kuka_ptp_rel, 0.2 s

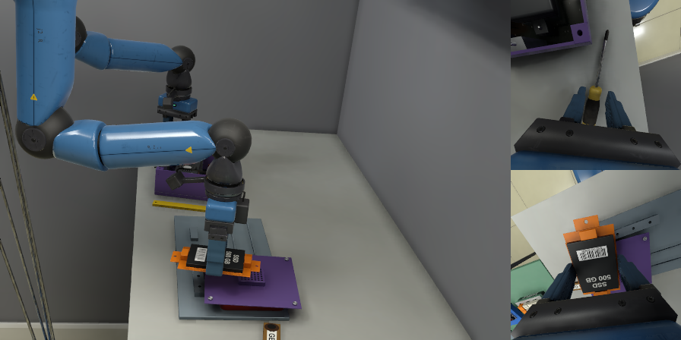R joints 46 -9 112 -1 -103 -5, 284 -430 101, -1 0 -100, 66 75 -1, 76. L joints -3 28 54 0 -82 32, 592 186 49, 0 0 -100, -49 87 0, 38. Torso joints 842. Base. Camera -377 -1256 735, 61 69 -40, 78 -62 11

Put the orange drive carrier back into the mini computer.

R: PTP_REL {A1 -9.63, A2 -1.05, A3 0.97, A4 0.00, A5 0.09, A6 9.63}
R: GRIP(66.3)
L: PTP_REL {A1 0.02, A2 0.04, A3 -0.08, A4 0.01, A5 0.04, A6 -0.02}
